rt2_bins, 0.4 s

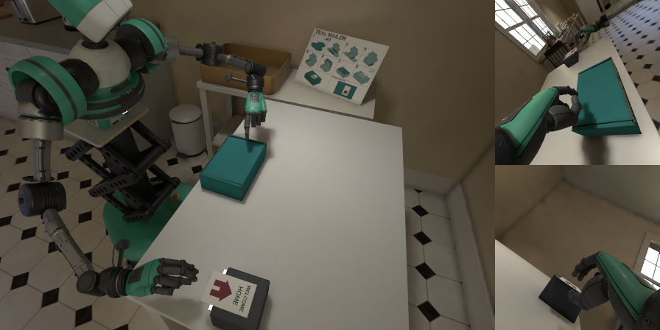R 632 -413 839, 81 35 -47, 43 19 88, 26, tips 15 26 124, 23 68 125, 6 67 126, -10 40 66, -21 39 60. L 550 155 880, 6 -13 -99, -39 91 -14, 0, tips 33 -78 95, 28 -110 121, 5 -40 64, -10 -38 59, -22 -38 54. Base. Camera 867 -607 1476, -29 66 -69, 92 40 1

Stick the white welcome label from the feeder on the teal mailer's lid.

0 131 129 124 128 128 128 186 128 128 128 128 128 128 128 128 128 128 128 128 128 128 128 128 128 128 128 128 128 255 128 128 128 128 128 128 128 128 128 128 128 128 128 128 128 128 128 128
